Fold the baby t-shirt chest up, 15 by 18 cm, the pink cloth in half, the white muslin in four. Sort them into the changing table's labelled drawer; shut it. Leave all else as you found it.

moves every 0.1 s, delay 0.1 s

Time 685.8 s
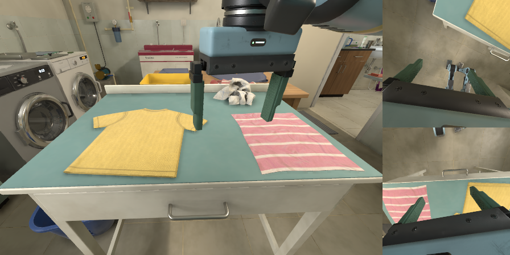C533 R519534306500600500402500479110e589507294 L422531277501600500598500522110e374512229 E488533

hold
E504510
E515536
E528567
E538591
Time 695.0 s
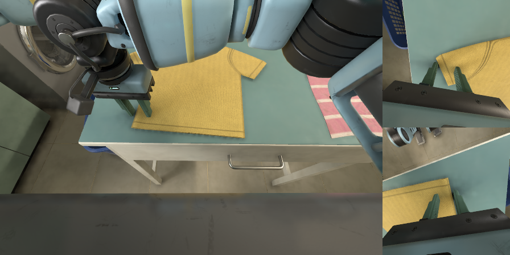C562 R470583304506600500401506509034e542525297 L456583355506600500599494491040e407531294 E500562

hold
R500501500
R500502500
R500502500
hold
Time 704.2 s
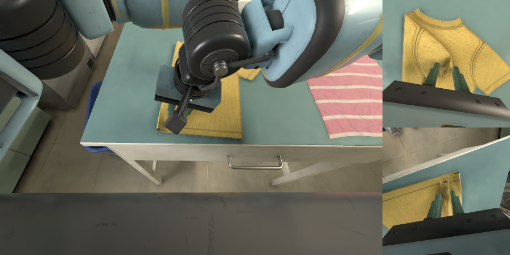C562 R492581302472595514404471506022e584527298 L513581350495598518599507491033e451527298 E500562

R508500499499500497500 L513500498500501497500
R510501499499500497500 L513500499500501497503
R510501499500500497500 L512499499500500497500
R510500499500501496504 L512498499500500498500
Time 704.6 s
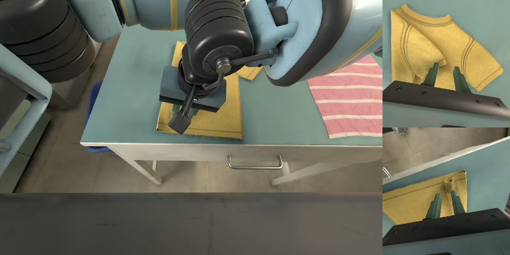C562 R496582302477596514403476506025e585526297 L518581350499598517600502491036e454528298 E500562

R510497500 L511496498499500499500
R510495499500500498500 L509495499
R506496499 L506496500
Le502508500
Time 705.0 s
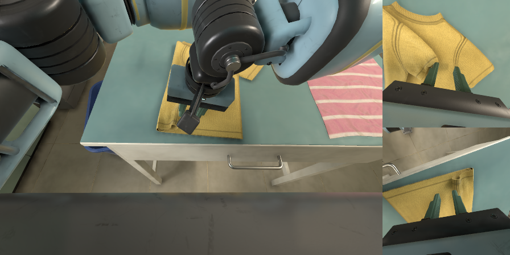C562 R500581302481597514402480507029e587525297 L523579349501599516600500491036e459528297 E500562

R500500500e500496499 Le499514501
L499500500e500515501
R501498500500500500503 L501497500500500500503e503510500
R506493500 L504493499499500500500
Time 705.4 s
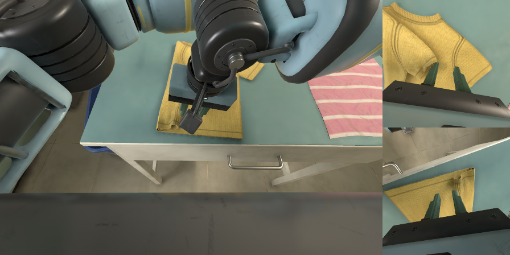C562 R501580302482597514402481507029e587524296 L523579349501599516600500491036e459533297 E500562

R510487499500500499503 L506488499
R512482499500500498500 L505491499499500500500
R511483499 L501497500
R507490500
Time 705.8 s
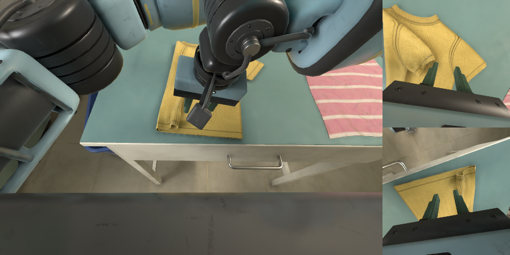C562 R504575301483598514402482506034e590521295 L525575349501599515600500491039e463532296 E500562

hold
hold
R501500499 L499500500
R508498498499501499500 L491497500
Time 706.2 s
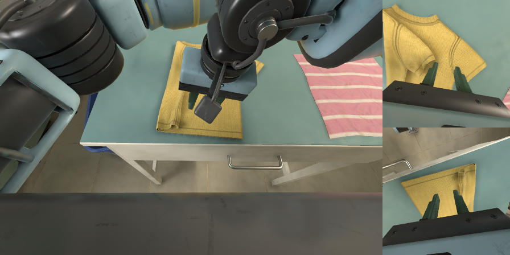C562 R506572301483598514402482507034e592520294 L525575349502599515600500491039e463532296 E500562

R515496498 L481495499499500500500
R519495498498500499500 L476493498e474496507
R521495498498500498500 L474493498498500500500e474495506
R522495499499500498500 L474492498
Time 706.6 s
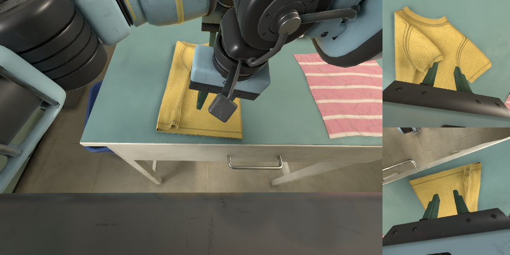C562 R512571300485598512402484508034e597519292 L518573348502599514600500491039e455532298 E500562

R523495499498500498503 L473493497498500500500
R525495500498500498500 L473493496497500501500
R525495501498500498500 L474493496
R525495502498500498500e517498488 L477493497498501500500
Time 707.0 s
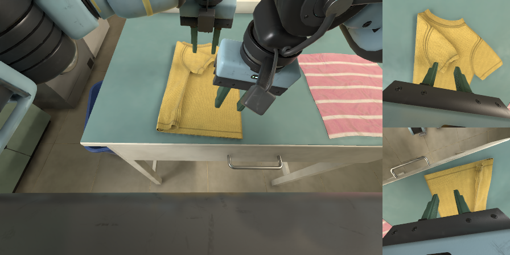C562 R524569300488599510401487508037e607520286 L505569347501599511600500491039e441531300 E500562

R526496503498500497500e519498487 L480494497497500500500
R527497504498500497500e518500487 L485495497497500501500
R527497506498501498500 L489496496498500501500
R527497513498501498500 L494497489498500500500e489497499
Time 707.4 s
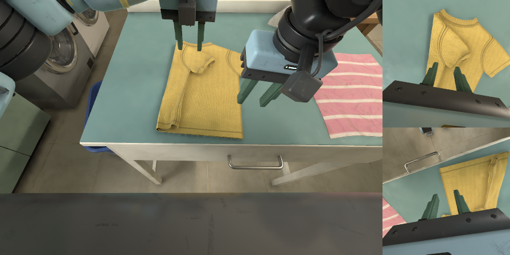C562 R535566301491599507401491508037e615519280 L497566345501600508600500490039e435530300 E500562

R527498521498500497503 L497498482498500500500
R527499530498500497500 L499498473498500500500e488497499
R526499538498500497500 L501499465497500500500e486492498
R523499542498500497500 L503499459497500501500e486492497
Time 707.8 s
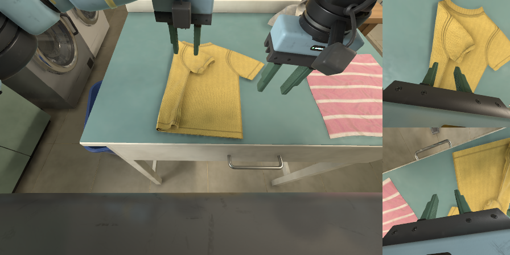C562 R547566312495600503401494509040e618521278 L496566336501600505600500490039e429528299 E500562

R520499543499500497500 L504499457497500501500e492498499
R514499540499500497500 L504499459497500500500e494497499
R509500534 L505500463497500500497e495490498
R502500527500500499500 L508500470498500500497e499488498
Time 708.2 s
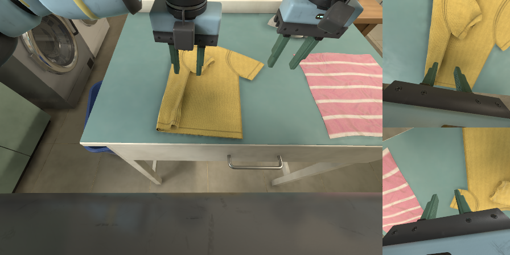C562 R554565328498600500400498509040e615521281 L498565320500600502600500490039e426527298 E500562

R498502521 L512502476499500501500e507494500
R495504518500500500500 L519504480e517499502
R494505516500500501500 L526504482500500501500e523499502
R494507514 L529505485e529500502
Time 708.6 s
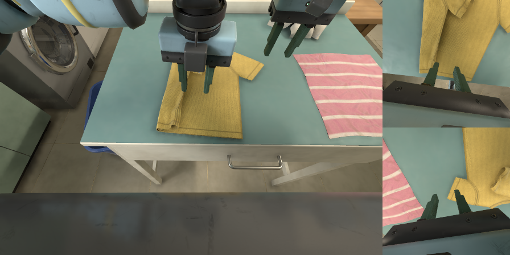C562 R554566338499600500400499509040e609522286 L503566308499600500600501490036e429524298 E500562

R494508512501500501500 L530506487500500501497e531501501
R495508510 L528508489500500501497e530502500
R495507508501500501500 L525507492e526500498
R496509505500500501500 L520509493500500501500
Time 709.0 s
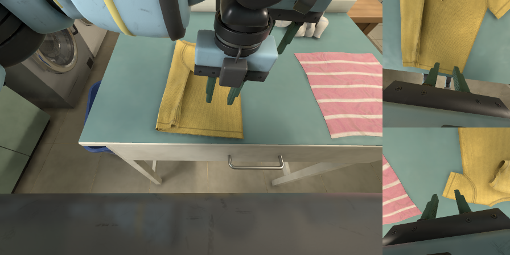C562 R552568343498600500400498509040e605523288 L516568302497600501599503490033e442523298 E500562

R496509504500500502500 L516509494
R496512503 L512511495500500501500
R496509503501500501500 L510509497
R496509502501500501500 L509509497
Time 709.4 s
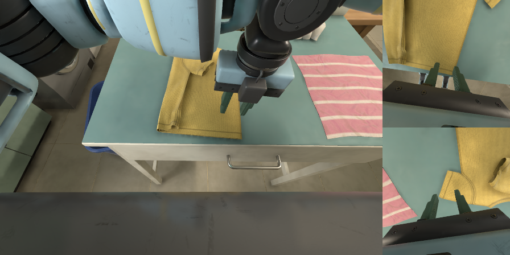C562 R550575346496600500401496509040e604526290 L523574300495600501599505491033e450527299 E500562

R497510501 L508509497500500501500
R498510501500500501500 L506510498
R498509501 L505509499
R499505500 L502505500
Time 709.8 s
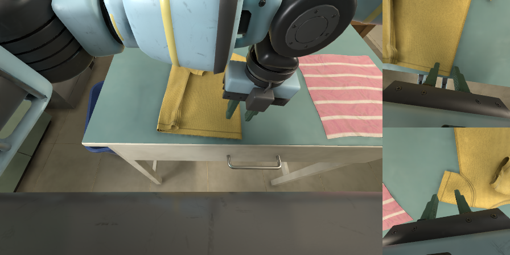C562 R549579347494600500401494509040e604529290 L527578299494600501599506490033e454529298 E500562

hold
L500500500
hold
hold
hold
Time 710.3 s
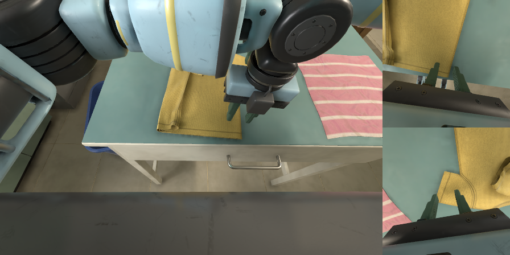C562 R548581347494600500401494509040e604529290 L528580299494600501599506491033e454530298 E500562

R500502500e501506501 L500502500e501505501
R501505500 L500505500
R502508500 L500507500
R501507500 L501507500
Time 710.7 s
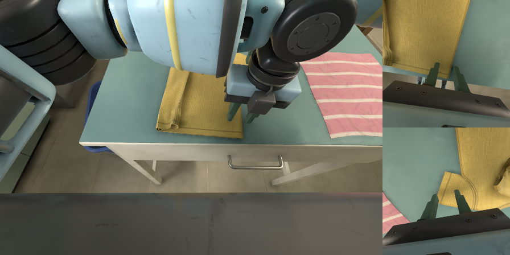C562 R549580346494600501401494509040e604529290 L528579299494600501599506490033e454530298 E500562

R501509499 L500509500
R502509500 L500508500
R502508501 L500507500
R501507500 L501506500
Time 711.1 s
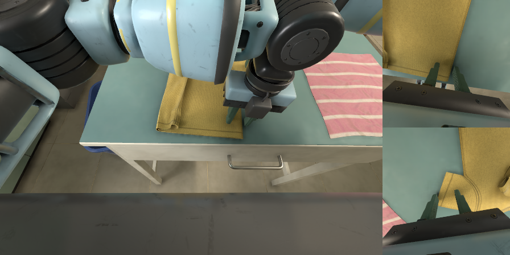C562 R549584346494600500401494509040e605531290 L528583299494600501599506491033e454531298 E500562

hold
L500502500
L500501500
hold
hold
L500501500
L500502500
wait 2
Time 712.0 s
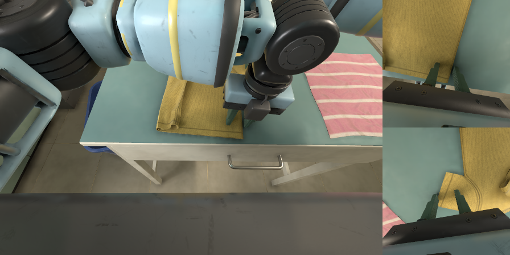C562 R549584346494600501401494509040e605531290 L528584299494600501599506491033e454532298 E500562

R499504500499500501495 L499502500500500501495
R498504500499500501490 L498502500500500501491
R497503500 L497502501
R496503500500500500493 L497502501500500500496
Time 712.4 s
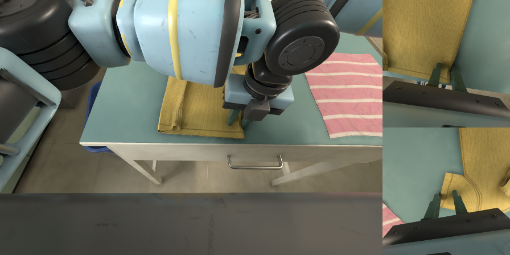C562 R549584346494600501401494509030e604531290 L527584299494600501599506491024e454532298 E500562

R495503500 L497502501
R496503500500500500494 L497502501500500500496
R496503500 L497502501
R496503500499500501495 L497502501500500500496
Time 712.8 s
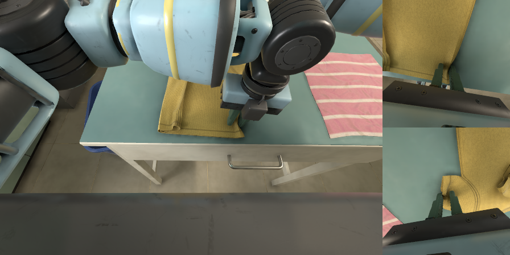C562 R548584346495600501401494509018e604531291 L526584299494600501599506491016e453532298 E500562

R496503500
R496503500500500500494 L497502501500500500494
R495503501500500500494 L496502501500500500494
R494503501499500500495 L495502501
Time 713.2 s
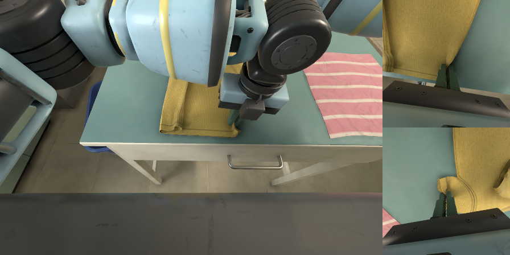C562 R546585346494600501401494509004e603532291 L525584299494600501599506491004e452532299 E500562

hold
hold
hold
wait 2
R498499500 L499500500499500499500
